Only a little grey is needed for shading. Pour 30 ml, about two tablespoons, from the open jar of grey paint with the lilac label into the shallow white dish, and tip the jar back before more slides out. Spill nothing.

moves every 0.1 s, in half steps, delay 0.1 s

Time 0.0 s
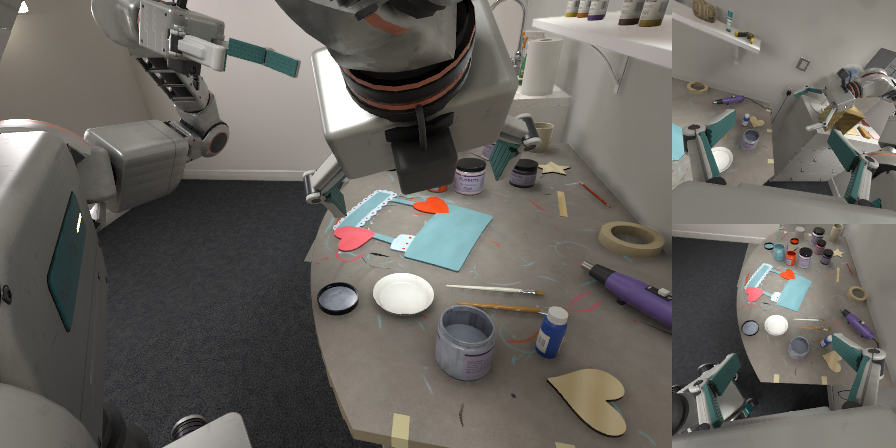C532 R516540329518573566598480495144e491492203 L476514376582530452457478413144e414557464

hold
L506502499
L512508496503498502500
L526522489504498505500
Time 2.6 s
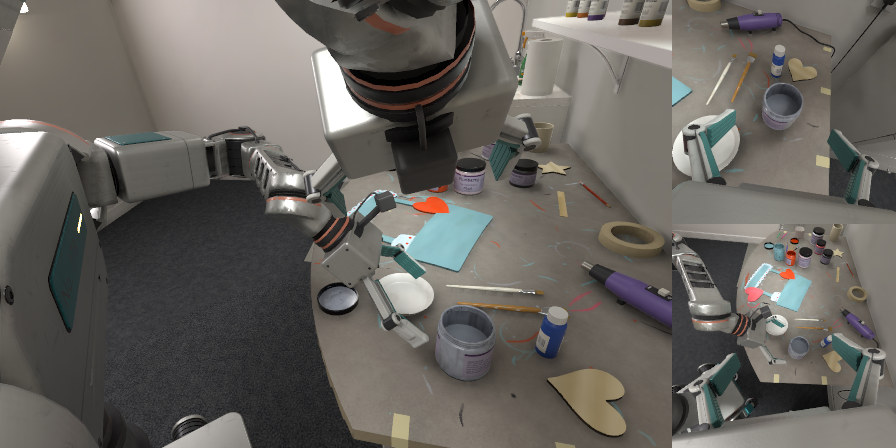C532 R516540329518573565598480495144e491492203 L525604355569571484480497402144e443563440

hold
hold
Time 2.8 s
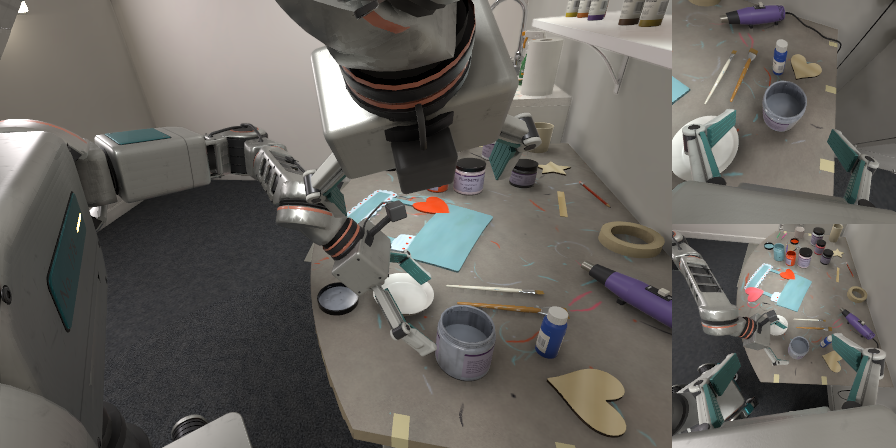C532 R516540329518573566598480495144e491492203 L528608354567573487482499402144e445562438

hold
hold
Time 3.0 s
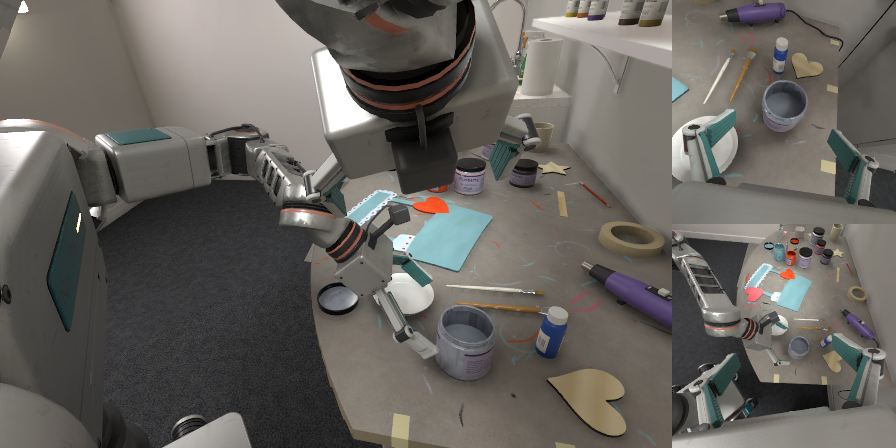C532 R516540329518573566598480495144e491492203 L528610354566574488482500402144e446562437

L506506499
L514516497
L529532495
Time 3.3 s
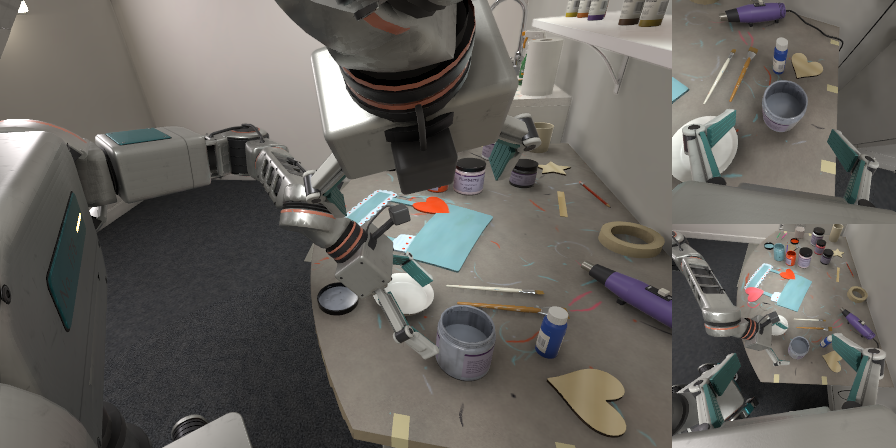C532 R516540329518573566598480495144e491492203 L529610354566574488482500402144e446562437

L543548492
L554562490e519518467
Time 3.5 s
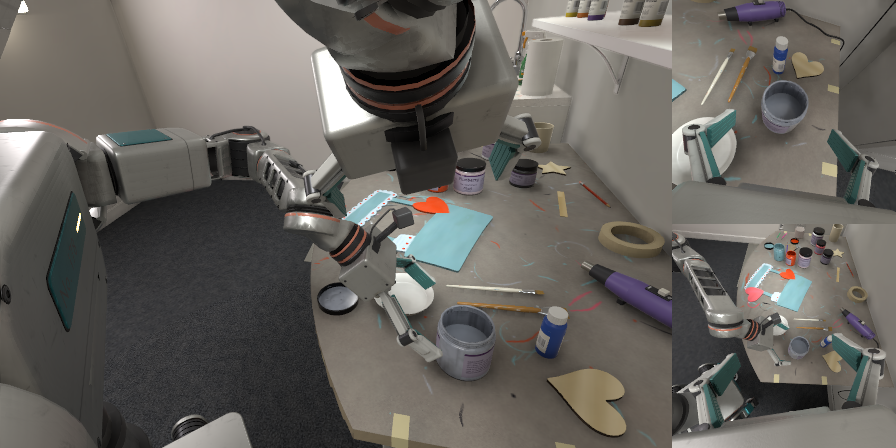C532 R516540329518573566598480495144e491492203 L530612354566574488482500402144e446563436

L560568489500500500471e522516462
L556562491e521516464
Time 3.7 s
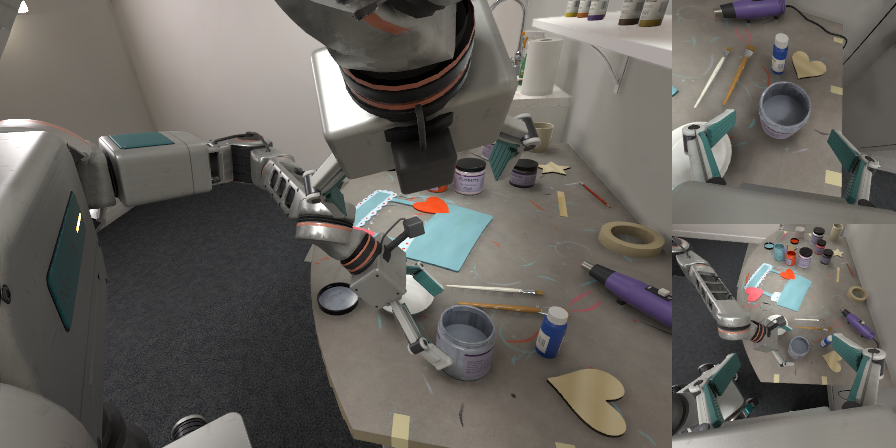C532 R516540329518573566598480495144e491492203 L533615353566574488482500402144e448566433

L548554493
L536542492
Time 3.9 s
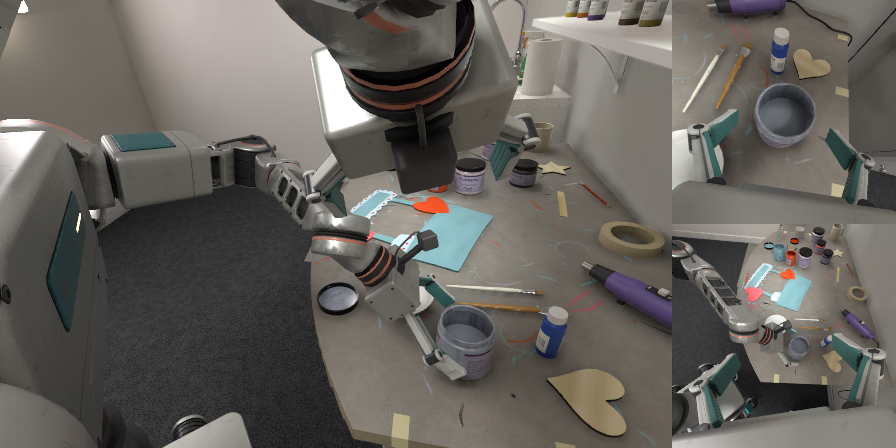C532 R516540329518573565598480495144e491492203 L540622352566574488482500402129e450567430

L527530496
L515516495
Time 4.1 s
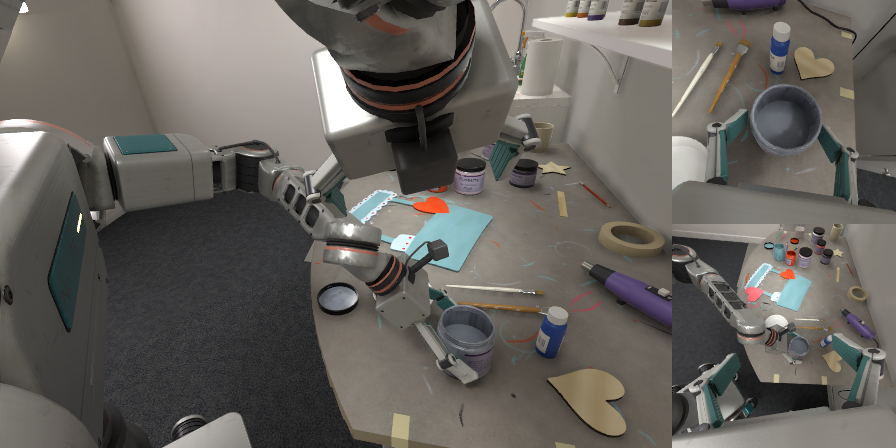C532 R516540329518573565598480495144e491492203 L543626352566574488482500402115e451569428

L507508500
hold
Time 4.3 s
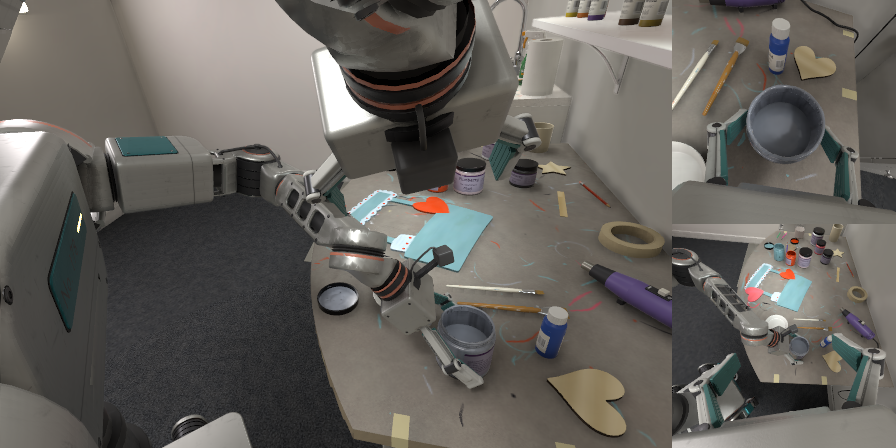C532 R516540329518573566598480495144e491492203 L544628351566574488482500402115e451570426

L502500501500500500471
hold
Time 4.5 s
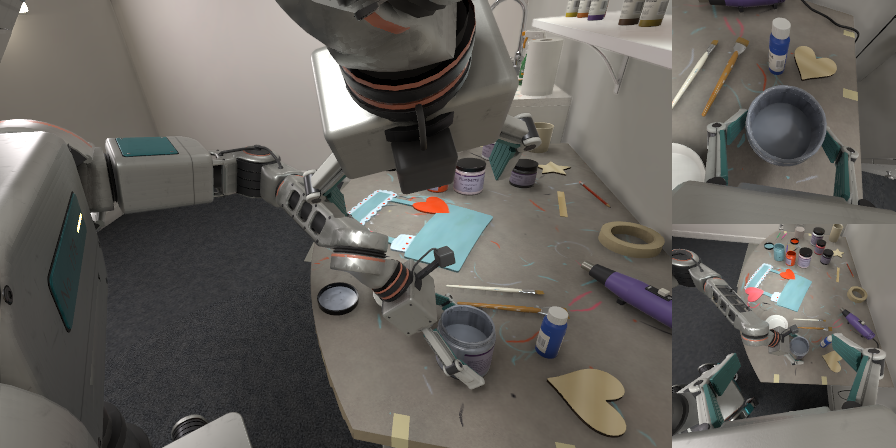C532 R516540329518573566598480495144e491492203 L545628351566574488482500402115e451570426

L500500500
hold
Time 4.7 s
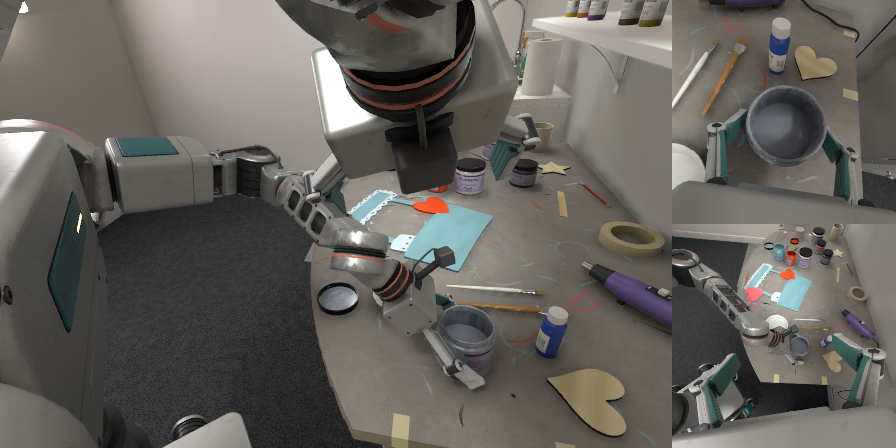C532 R516540329518573566598480495144e491492203 L545628351566574488482500402115e451570426

hold
hold
